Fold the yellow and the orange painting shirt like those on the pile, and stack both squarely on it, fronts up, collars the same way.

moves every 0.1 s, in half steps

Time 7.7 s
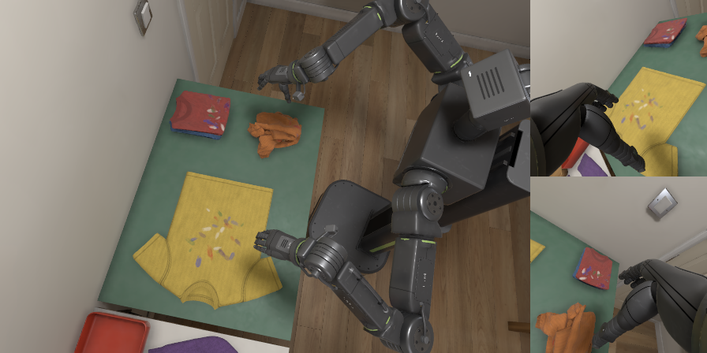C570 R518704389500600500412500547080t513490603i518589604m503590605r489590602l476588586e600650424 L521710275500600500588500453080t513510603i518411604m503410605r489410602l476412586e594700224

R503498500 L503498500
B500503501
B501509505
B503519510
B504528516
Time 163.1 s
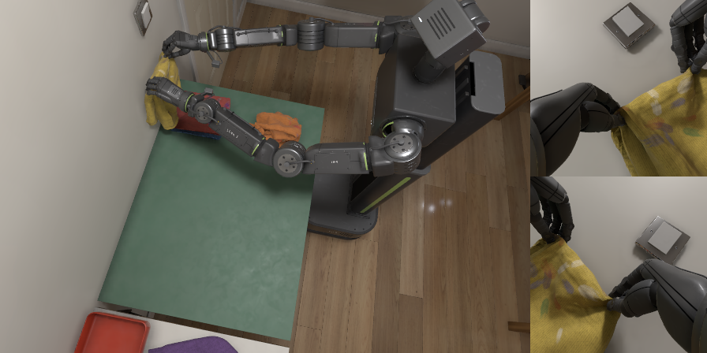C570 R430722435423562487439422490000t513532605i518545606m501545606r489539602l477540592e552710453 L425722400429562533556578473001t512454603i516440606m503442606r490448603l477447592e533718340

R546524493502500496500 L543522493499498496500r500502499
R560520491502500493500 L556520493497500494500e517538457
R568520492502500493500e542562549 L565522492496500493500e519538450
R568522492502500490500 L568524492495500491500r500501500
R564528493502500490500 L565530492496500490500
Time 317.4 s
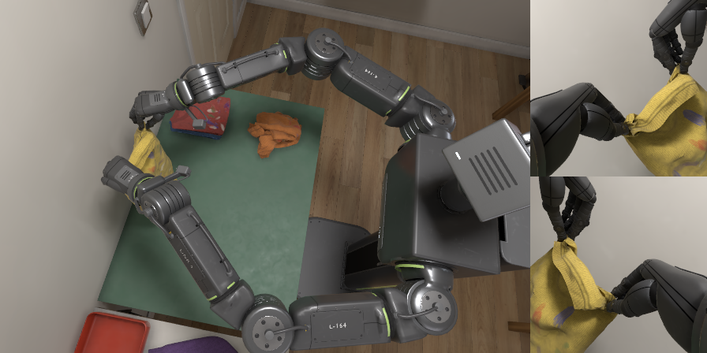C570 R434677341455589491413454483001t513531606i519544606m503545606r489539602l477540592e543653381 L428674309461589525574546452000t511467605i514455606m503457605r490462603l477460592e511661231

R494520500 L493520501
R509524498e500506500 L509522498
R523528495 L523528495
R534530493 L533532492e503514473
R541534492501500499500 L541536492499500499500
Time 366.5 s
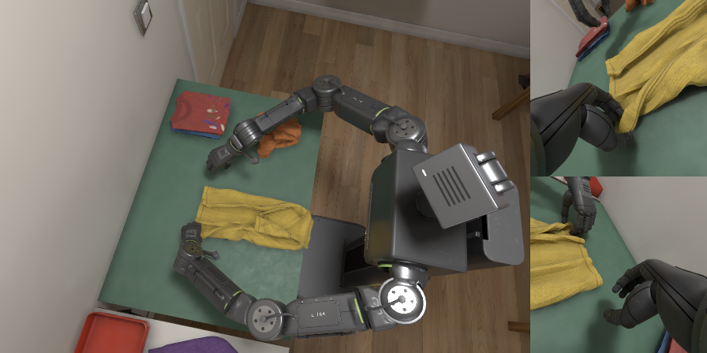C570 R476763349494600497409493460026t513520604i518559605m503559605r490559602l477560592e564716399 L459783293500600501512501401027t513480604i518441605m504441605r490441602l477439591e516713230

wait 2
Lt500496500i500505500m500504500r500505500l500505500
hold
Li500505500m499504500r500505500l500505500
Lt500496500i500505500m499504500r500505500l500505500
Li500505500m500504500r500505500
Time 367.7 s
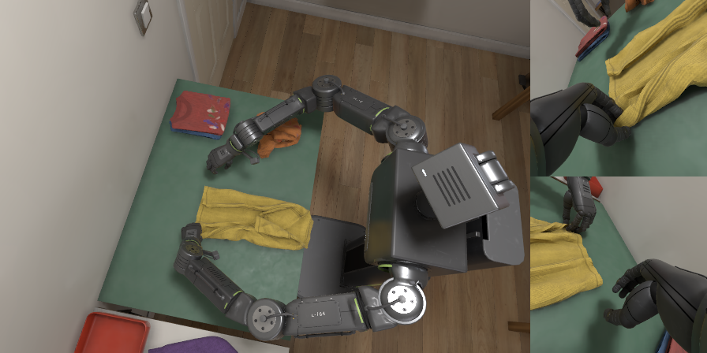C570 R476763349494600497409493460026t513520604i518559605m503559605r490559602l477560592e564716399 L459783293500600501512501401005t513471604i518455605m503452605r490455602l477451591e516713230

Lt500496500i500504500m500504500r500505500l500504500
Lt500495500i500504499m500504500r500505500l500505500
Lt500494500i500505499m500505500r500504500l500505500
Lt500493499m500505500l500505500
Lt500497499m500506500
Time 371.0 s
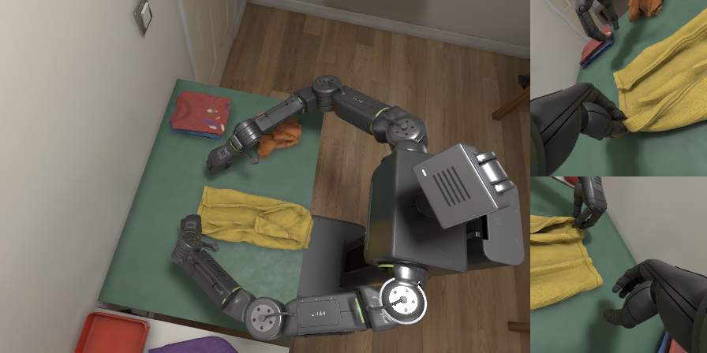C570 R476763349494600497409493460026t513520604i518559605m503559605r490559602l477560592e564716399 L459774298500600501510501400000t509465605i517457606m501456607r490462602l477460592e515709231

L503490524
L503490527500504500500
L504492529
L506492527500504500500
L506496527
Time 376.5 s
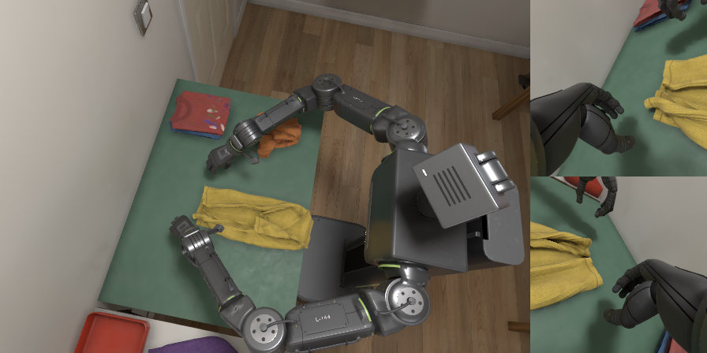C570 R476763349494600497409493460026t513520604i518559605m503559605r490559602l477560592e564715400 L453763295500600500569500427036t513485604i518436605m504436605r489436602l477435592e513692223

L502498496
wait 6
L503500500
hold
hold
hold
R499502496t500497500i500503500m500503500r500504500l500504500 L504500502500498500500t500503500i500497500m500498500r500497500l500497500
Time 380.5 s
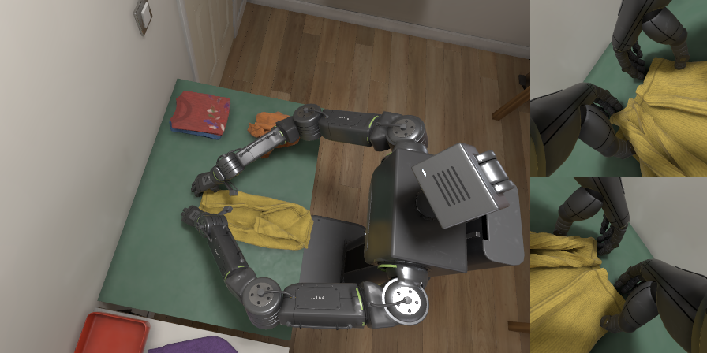C570 R463783333500600500403500477046t513510604i518569605m503568605r490569602l477570592e550725376 L458783309500600500582500442052t513493604i518428605m504428605r489428602l477426592e513703240

hold
hold
R501504501
hold
hold
R504502502t501506500i500495500m500495500r500495500l500497500 L503500497t501495500i500505500m500505500r500505500l500505500
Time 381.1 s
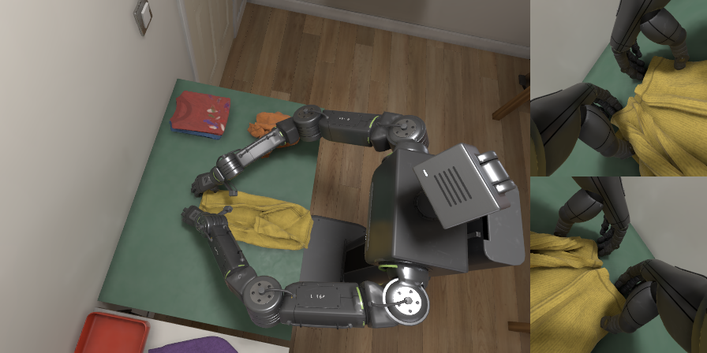C570 R463783333500600500403500477046t512509604i518569605m503568605r490569602l477570592e550725376 L458783309500600500582500442052t512493604i518429605m504428605r489428602l477426592e513703240

R507502502 L504500496
R508504503i500495500m500495500r500495500 L507500496t501495500i500505500m500505500r500505500
R507504502t500505500i500495500m500495500r500495500l500497499 Lt500495500i500505500m500505500r500505500l500504500
R507504502t500505500i500495500m500495500r500495500 L506500497t500495500i500505500m500505500r500505500l500504500
R507504502i500495500m500495500r500495500l500497500 L506500497i500505500m500505500r500505500l500504500
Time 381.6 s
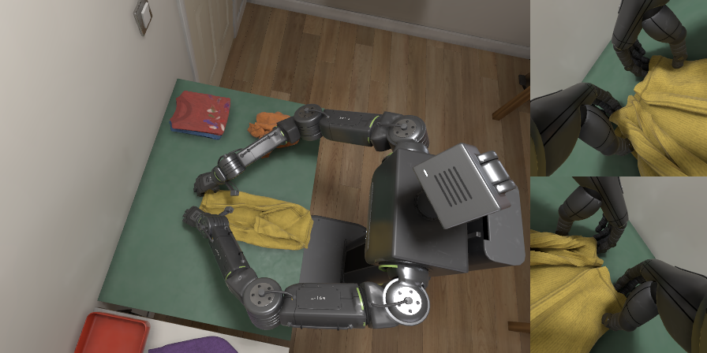C570 R464783333500600500403500477033t512514604i518560605m503560605r490560602l477565591e550725377 L459783309500600500582500442038t512488604i518437605m504437605r489437602l477434592e513703239

R510504502t500504500i500495500m500495500r500494500l500495500 L506500495t501496500i500506500m500505500r500505500l500504500
Rt500504500i500495500m500495500r500494500l500494500 L506500495t501496500i500506500m500504500r500505500l500504500
R508504500t500504500i500495500m500495500r500494500 L507500496t500496500i500506500m500505500r500505500l500504500
R507504502t500504500i500495500m500495500r500494500l500495500 L507500496t500496500i500506500m500504500r500505500l500504500
R508504503t501504500i500495500m500495500r500494500l500495500 L507502496t500496500i500506500m500504500r500505500l500504500
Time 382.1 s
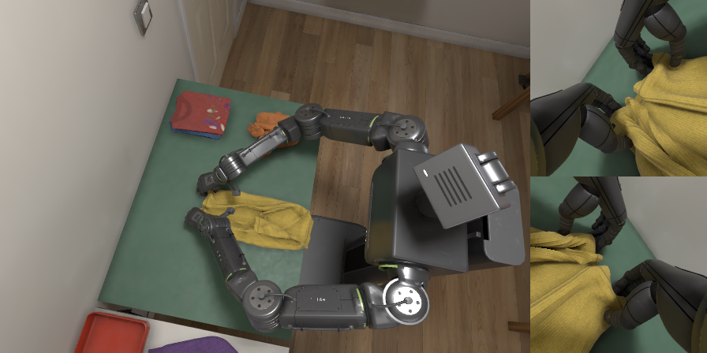C570 R466783333500600500403500477021t512519604i518553605m503552605r490552603l477558592e551725378 L460783308500600500582500442026t512483604i518445606m504443605r489444602l477440592e513703238

R508504503t501504500i500495500m500495500r500494500l500495500 Lt500495500i500506500m500504500r500505500l500505500
R508504503t501504500i500495500m500495500r500494500l500495500 L507502496i500506499m500504500r500505500l500505500
R508504503t500504501i500494500m500495500r500494500l500495500 L507500496t500495500i500507499m500505500r500505500l500505500
R507504502t500504501i500494500m500495500r500494500l500495500 L507502496t500495500i500506500m500505500r500505500l500505500
R507504502t500505501i500494500m500494500r500494499l500495500 L506502495t501495500m500505500r500505500l500505500
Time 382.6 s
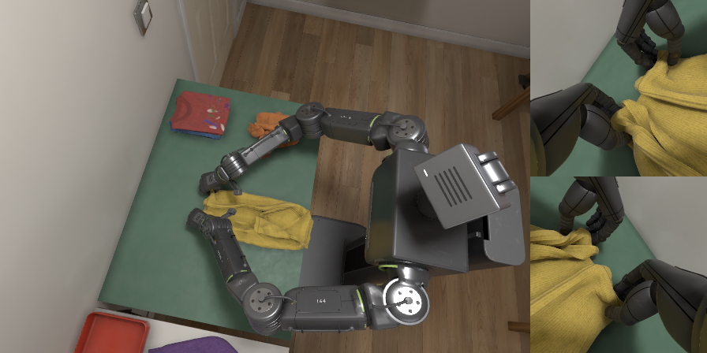C570 R467783334500600500403500477009t513524605i518546606m503545606r489543603l477550592e552726379 L461783307500600500582500442013t512478604i518453606m504450605r489452602l477448592e513703236

R507504502t500506500i500493499m500494500r500495499l500495500 L506502495t501495500i500505500m500505500r500505500l500505500
Rt500507499i500493498m501494499l500495500 Lt501495500i500507499m500505500r500505500l500505500
Rt500508499i500493498m501495499r500498500l500495500 L504502496t500494500i500507498m500505500r500505500l500505500
Rt500508498i499495498m501497498l500494500 Lt500494500m500505500r500505500l500505500
Rt501517494i498491496m500495497 Lt500493500m500505500r500505500l500505500
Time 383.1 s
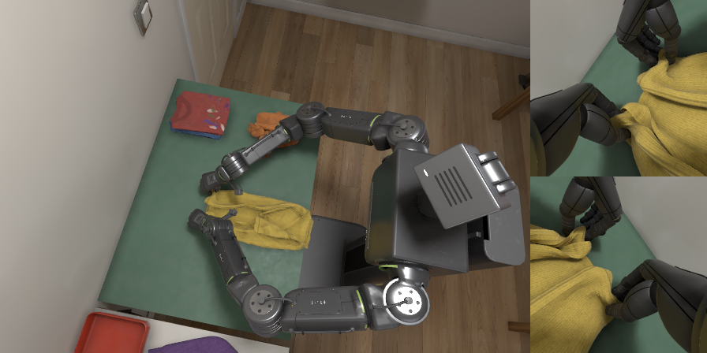C570 R467783334500600500403500477003t513526605i518543606m504541606r489538602l476542592e553726380 L462783306500600500582500442002t512473605i518460605m504457606r489459602l477455592e513702235

Rt502525490i497486494m500493496 Lt500498500m500505500l500506500
Rt503526490i498485494m501492496 Lt501491498i499504499m500502499
Rt503526490 Lt502482494i498508496m500504497
Rm501491496 Lt503474490i498512494m500506496
Lt503474489i499514493
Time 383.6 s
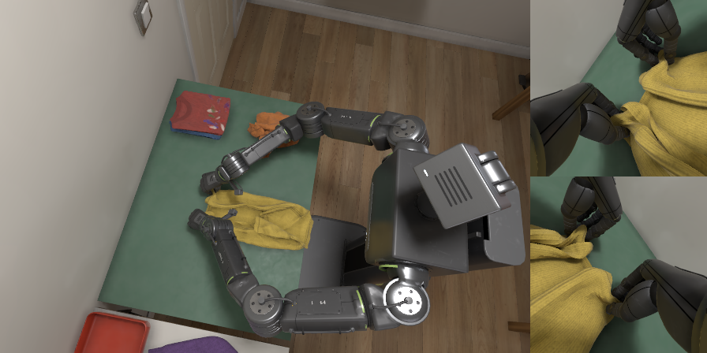C570 R468783334500600500403500477001t512527605i518542605m502541606r489538602l476540592e553726380 L462783306500600500582500442000t512471605i517459605m503459606r489462602l477461592e513702235

Ri498486493 L500502500
Rt503527489i498485493
hold
R503502500 L501500499
R504496502 L504494499
R508488500 L507486499
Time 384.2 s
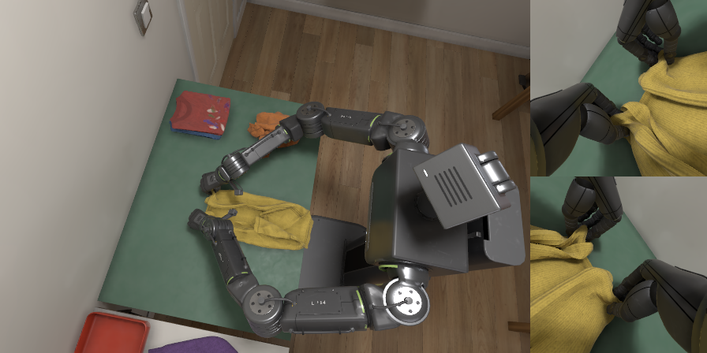C570 R468783334500600500403500477001t512528605i517543606m501541606r489538602l476540592e553726380 L462783306500600500582500442000t512470605i517459605m503459606r489462602l477461592e513702235

R513474499m503491495 L511472498
R517460498 L516460496
R519450497e500480521 L519452494
R519448497 L522450494
R519450497 L519450494
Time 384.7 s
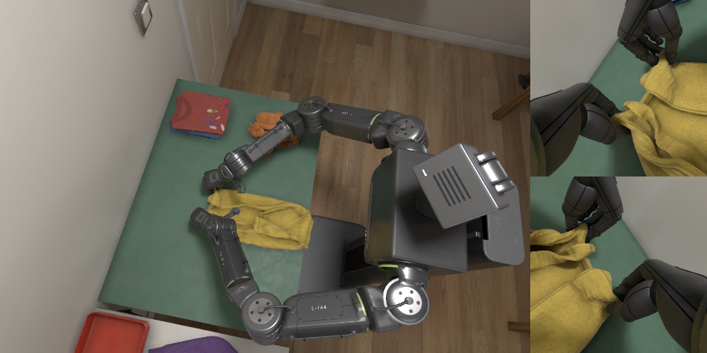C570 R470775334499600500403499477001t513528605i517543606m505541607r489538602l476540592e554723384 L464775306500600500582500442000t512470605i517459605m503459605r489462602l477461592e512698230

R516456496 L517456495e498470486
R514466498 L513464496e498474491
R510476499 L511476498
R507486499
R503492500 L504494499
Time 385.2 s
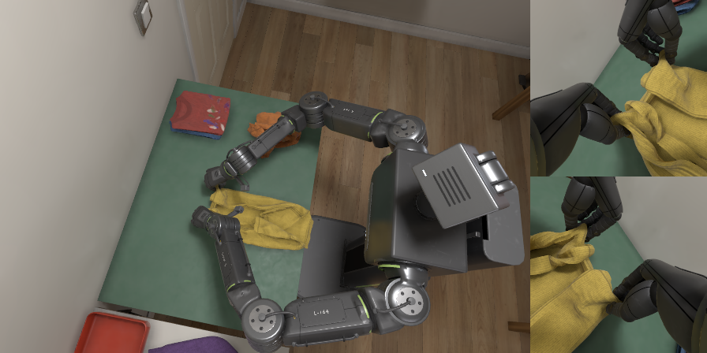C570 R473768333500600500403500477001t513528605i517543606m505541607r489538602l476540592e554721386 L467768305500600500582500442000t512470605i517459605m503459605r489462602l477461592e512693227

hold
hold
hold
R506492500 L504490499
R508484500 L507482496
R513472499 L512472495
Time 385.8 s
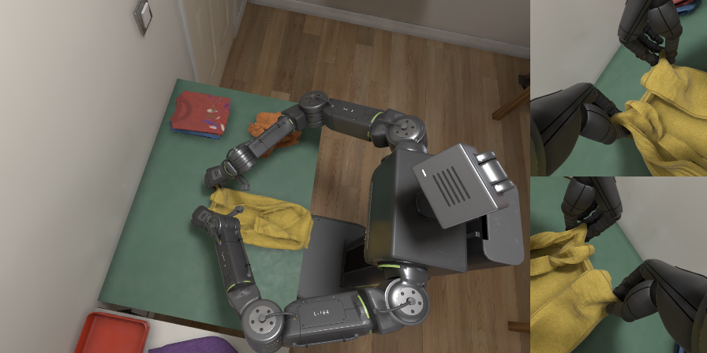C570 R473767333500600500403500477001t513528605i517543606m505541607r489538602l476540592e554721387 L467767305500600500582500442000t512470605i517459605m503459605r489462602l477461592e512692227

R516464499 L516466494
R516464499 L516466494
R513470499 L513470493
L509480495
hold
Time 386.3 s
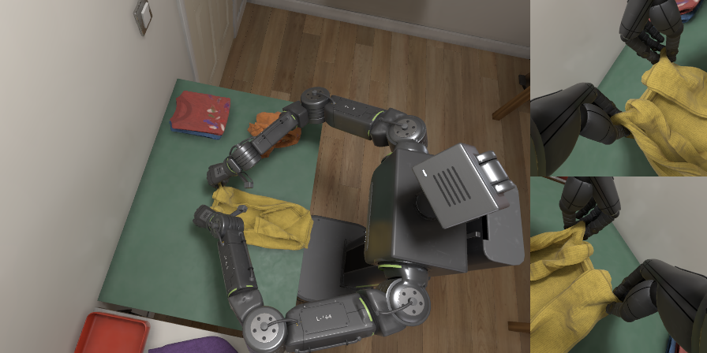C570 R476761333500600500403500477001t513528605i517543606m505541607r489538602l476540592e555719389 L469761304500600500582500442000t512470605i517459605m503459605r489462602l477461592e512689224

R503496500
hold
hold
hold
B497500500
B488500500
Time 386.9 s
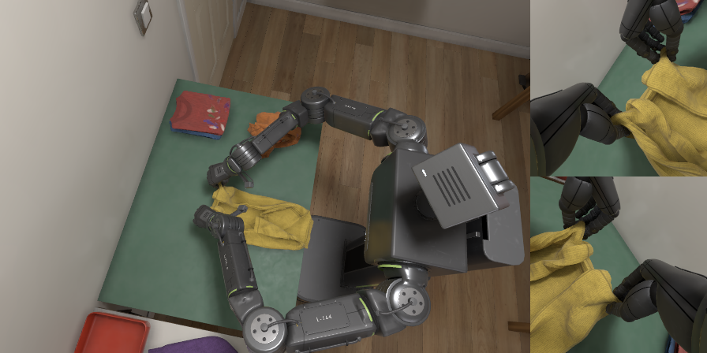C570 R476761333500600500403500477001t513528605i517543606m505541607r489538602l476540592e555718389 L470761304500600500582500442000t512470605i517459605m503459605r489462602l477461592e513689223

B475500500
B463500500
B452500500
B444500500
B439501500
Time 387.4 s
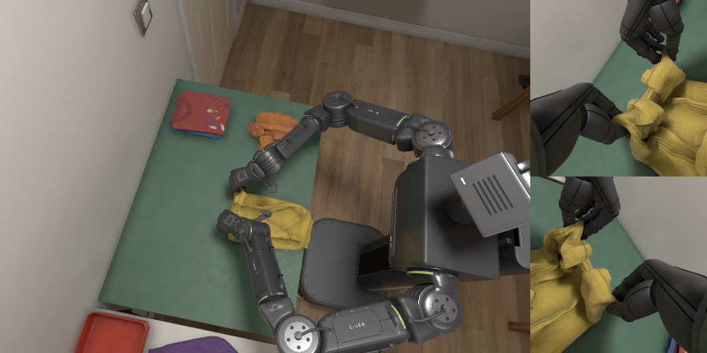C570 R497761329500600500403500477001t513528605i517543606m505541607r489538602l476540592e576718385 L491760300500600500582500442000t512470605i517459605m503459605r489462602l477461592e533689219

B437501500
B437500500
B441500500
B448500500
B456500500
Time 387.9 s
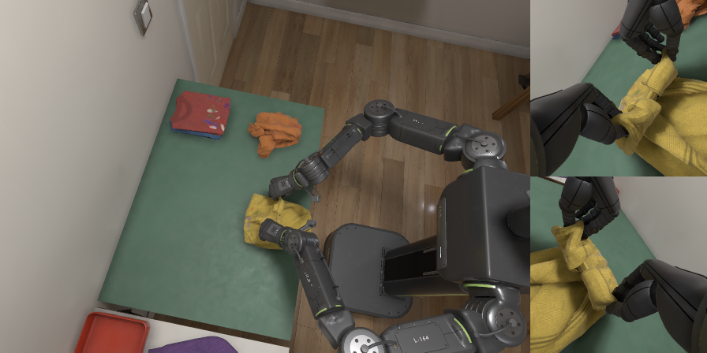C570 R529760323499600500403499477001t513528605i517543606m505541607r489538602l476540592e607718379 L523760293500600500582500442000t512470605i517459605m503459605r489462602l477461592e565689213

B467500500
B480500500
hold
hold
hold
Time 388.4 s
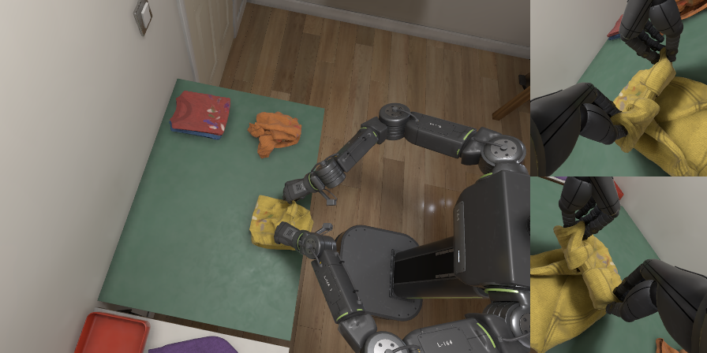C570 R538761321500600500403500477001t513528605i517543606m505541607r489538602l476540592e617718377 L531761292500600500582500442000t512470605i517459605m503459605r489462602l477461592e574689212

hold
hold
hold
hold
hold
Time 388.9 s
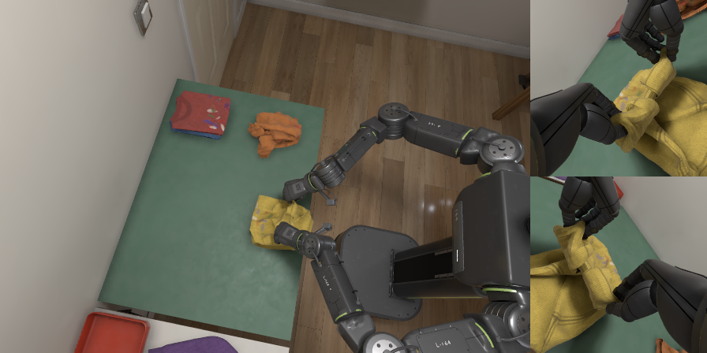C570 R538761321500600500403500477001t513528605i517543606m505541607r489538602l476540592e617718377 L532760292500600500582500442000t512470605i517459605m503459605r489462602l477461592e574689211

hold
hold
L504498499
R507500499500500503500 L507500499501500501500
R511506498498502504500 L511506498503498503500
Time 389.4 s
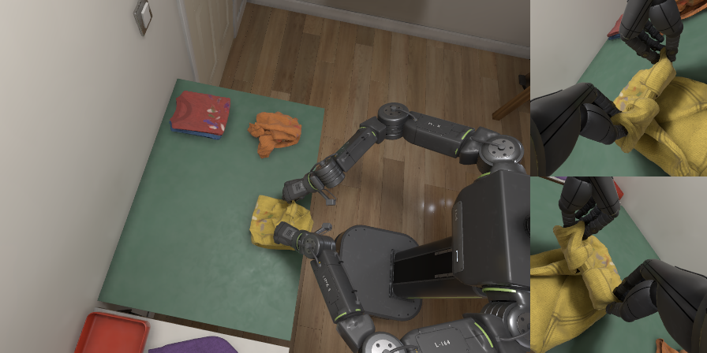C570 R538761321499600500403499477001t513528605i517543606m505541607r489538602l476540592e617719377 L532761292500600500582500442000t512470605i517459605m503459605r489462602l477461592e574689211

R520512498497502508500 L519512494505498509500
R526518495497502511500 L524518491507496510500
R531522496497502514500 L532524490509496513500
R534526496496504517500 L534528490511496515500
R534528496495504518500 L534528490509496516500
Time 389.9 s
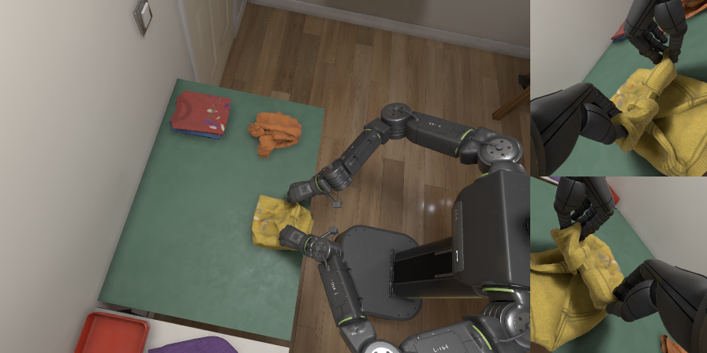C570 R542765320491600498403491479001t513528605i517543606m505542607r489538602l476540592e622723380 L536765290492600505583509444000t512470605i517459605m503459605r489462602l477461592e576695207

R534528496495504518500 L532528490509496516500i499515493
R531528496496504517500 L529528490509496516500
R530528497496504517500 L527528491511496515500
R530530497498504518500 L527528491511496515500
R529532496496504520500 L527528491511496515500
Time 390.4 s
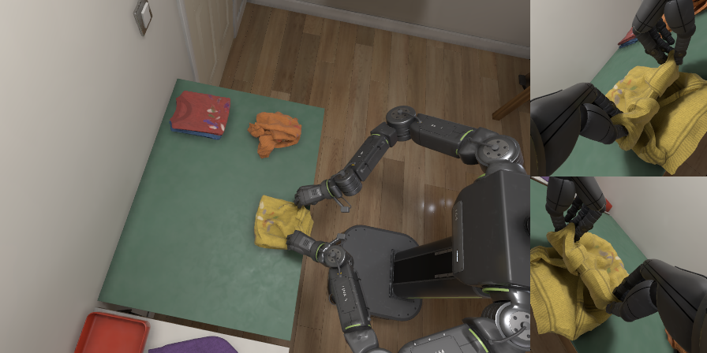C570 R548771319478597496404478483001t513528605i517543606m505542607r489538602l476540592e631730382 L542771289481597512582522448000t513469605i518459605m503459605r489462602l477461592e580705202

R527530497498504518500 L524528491509496516500
R524528497496502517500 L523526490508498514500e517536489
R520522498498502513500 L517520492507498513500
R514516498498502510500 L513514493
R508508500 L509508498
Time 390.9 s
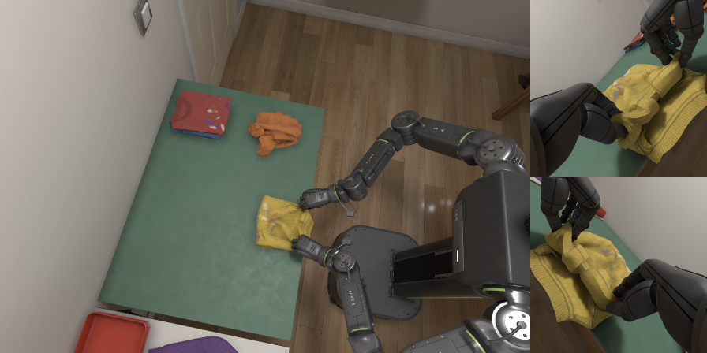C570 R552776318467594495407467485001t513528605i517543606m505542607r489538602l476540592e638736381 L545776287472594517581533451000t513469605i518459605m503459605r489462602l477461592e584712199

L506504497501500501500
R503500500
hold
hold
R499500501500500503500 L496500501503500503500
R493502501498500507500 L490502501504500507500
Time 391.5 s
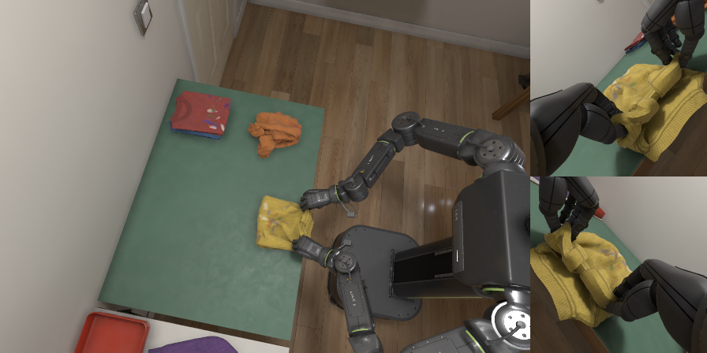C570 R552777318466594494407465486001t513529605i517543606m505542607r489538602l476540592e639736381 L546777287471594518580534452000t513469605i518459605m503459605r489462602l477461592e584713199

R490504501498500510500 L486504502505500509500
R490504501500500511500 L486504502505500509500
R494502500500500508500 L490502501504500507500
hold
hold
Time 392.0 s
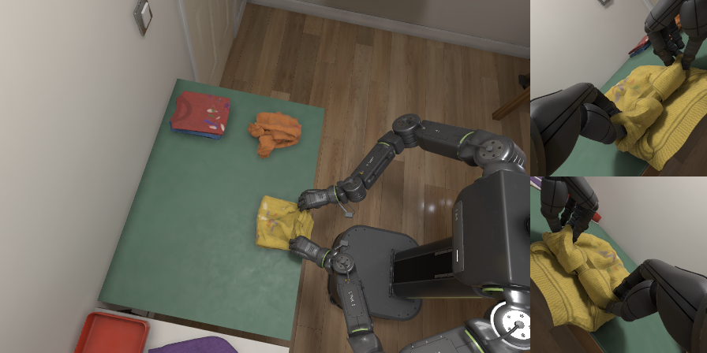C570 R550778319460592494410460486001t513529605i517544606m505542607r489538602l476540592e640738380 L543777288466592521578540453000t513469604i518459605m503459605r489462602l477461592e585715199

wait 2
R501498501
Rt501518494i500492497m499497498r499507502l498506502 Lt502485495i499507498m501498500r499493502l497494501
R501498501499500501500t500492502i502517503m498521503r497527505l495523503 L501498499t500511502i501481503m500476503r498472505l493477502
R503496500t500467500i501538500m498541500r498544502l498540497 L504496499501500501500t500535501i500459501m500461502r498455501l497460498
Rt500459498i500542498m499543498r501541498l501536494 Lt500543499i500455499m500460500r501458498l501463495
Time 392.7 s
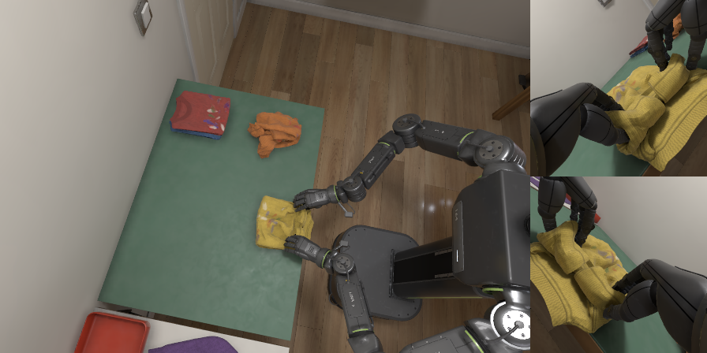C570 R550777319460591493410459486043t513512607i518567609m503570609r487571607l472569594e641738380 L543777288465591521578541453043t512487607i519432609m503431609r487428607l471431593e585716199

R504496499500500503500m500528496l504525492 L506494497i499469496l504476494
R506496500i500516496m500513497r502512496 L506496497501500501500t500519495m501486497r502488497l502490496
R506494500t500495499i500506498r501505498l502508496 L506494497t500508497l503494496
R506494500500500503500l501504498 L506496497500500503500t500502500l502495497
R506494500 L506494497
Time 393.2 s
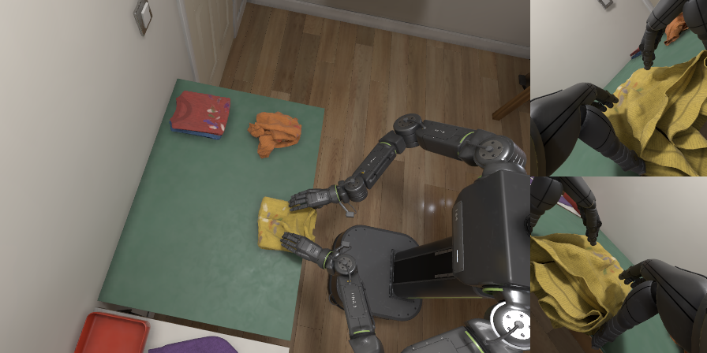C570 R551777319458591493410458486080t513489603i518589604m503590606r489590602l476587586e641738380 L544776287464591522578542453080t512512602i518411604m504411605r489410603l476413586e586716198

R506496500500500503500 L506496497500500503500t500498501
R506496500 L506496497503500503500
R506496500500500503500e498496504 L506496497
R506496500 L504496496
R506496500500500503500 L504496496501500501500
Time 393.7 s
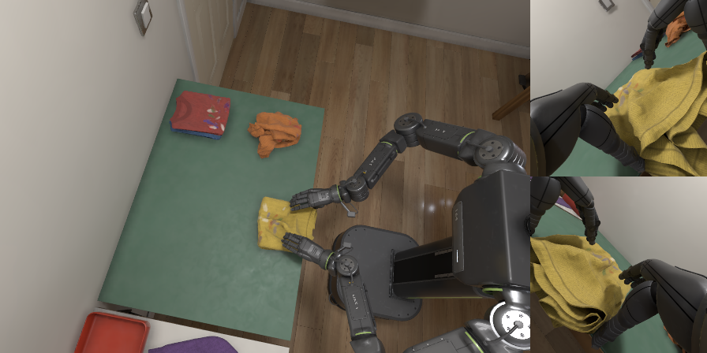C570 R552776319457590493411456486080t513489603i518589604m503590606r489590602l476588586e642738381 L544776287463590523577543453080t512510603i518411604m504411605r489410603l477412586e587716197

R506498500500500503500 L506496497
R506498500500500503500 L509498498501500504500
R508498500498500504500 L509498498
R508498500498500504500 L510498496503500506500
R510498502498500504500 L509498495
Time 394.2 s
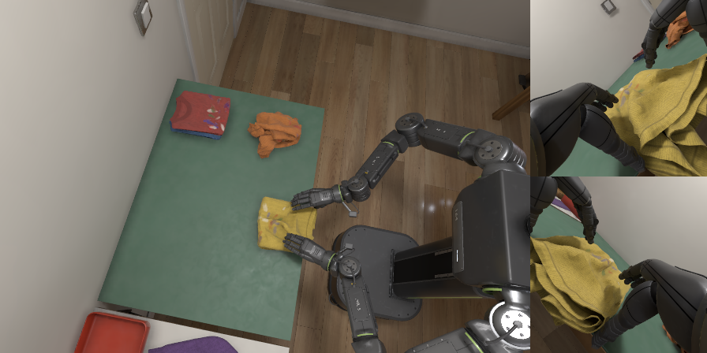C570 R553776319455589493412454486080t513489603i518589604m503590606r489590602l476588586e644738381 L546775286461589524576546454080t512510603i518411604m504411605r489410603l477412586e587717196

R508498500500500506500 L509498495503500503500
R508498500 L507498496503500503500
R510498499500500506500 L507498496503500503500
R508498500 L507498496501500504500e501500499
R508498500 L507498496501500504500
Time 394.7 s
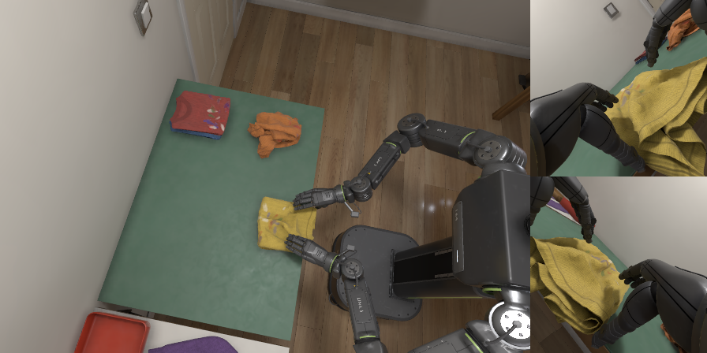C570 R554775319452587492414451487080t513489603i518589604m503590606r489590602l476588586e646739381 L547775285459588525575548455080t512510603i518411604m504411605r489410603l477412586e589718194

R507498502500500503500 L507498499503500503500
L506500497
L504500499501500501500
R503500500
L503498500
hold
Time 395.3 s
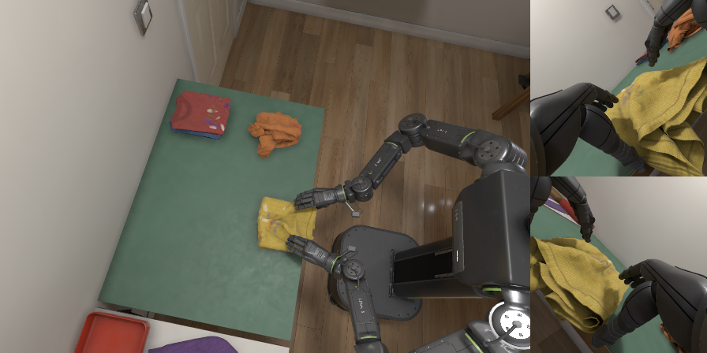C570 R555776319451587492414450487080t513489603i518589604m503590606r489590602l476588586e647739382 L548775285457587526574550455080t512510603i518411604m504411605r489410603l477412586e589718194

hold
hold
hold
hold
L500498500
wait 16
R507500499498500504500 L507502499503498503500
R513502496498502507500 L514504498503498506500
R522506494498504513500 L523508495507496510500
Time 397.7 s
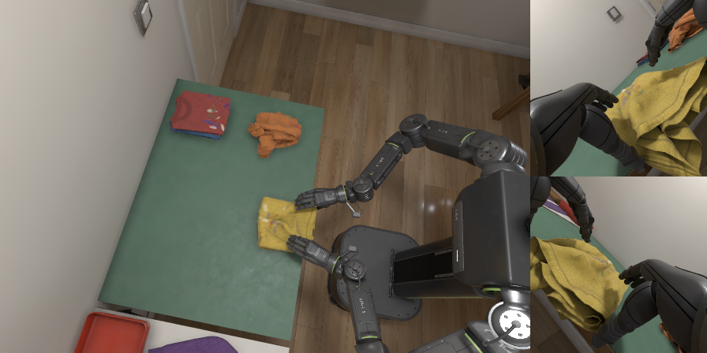C570 R556776319449586492415448487080t513489603i518589604m503590606r489590602l476588586e648740381 L548775285455586527574552456080t512510603i518411604m504411605r489410603l477412586e590719194

R529510493498504518500 L530510494508496514500
R533514492498504521500 L534516496511496517500
R533516492498506524500 L536518494510494520500
R529518493498506524500 L530520497512494522500e521536508
R522518494496506522500 L526522498512494522500
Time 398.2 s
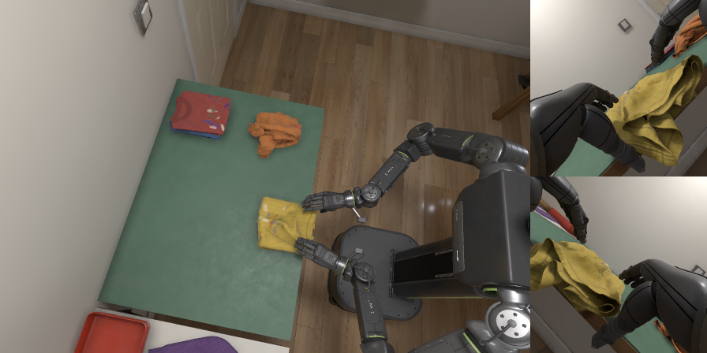C570 R561779318436576493424435491080t513489603i518589604m503590606r489590602l476588586e658747377 L554779284443577531567564463080t512510603i518411604m504411605r489410603l477412586e595726194

R512522495498504521500 L514524501510496520500
R504526496498504521500 L508528503509498519500
R499532496499504520500 L501530504508498517500
R496538496499504520500 L497534506509498516500
R492540494499502520500 L495536507509496516500
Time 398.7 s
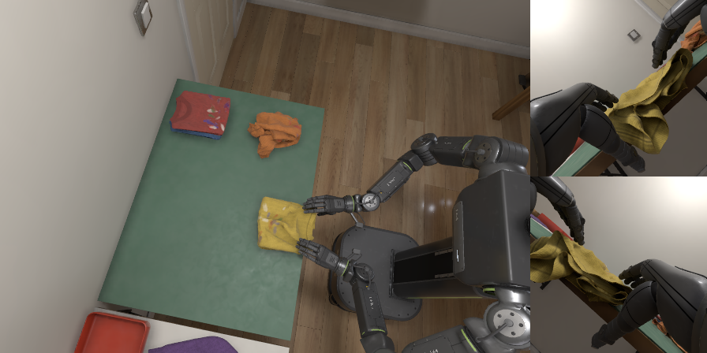C570 R561785317425566494434425495080t513489603i518589604m503590606r489590602l476588586e664752369 L555785285433566534559575470080t512510603i518411604m504411605r489410603l477412586e598733198

R490540495498502518500 L493538507509496516500
R489538497499502517500 L493536507506496516500e521538532
R489534497498502515500 L493532507507498513500e523536528
R492526497500500511500 L494526505505498512500e523530522
R494516497500500508500 L497518503504500507500e518522516
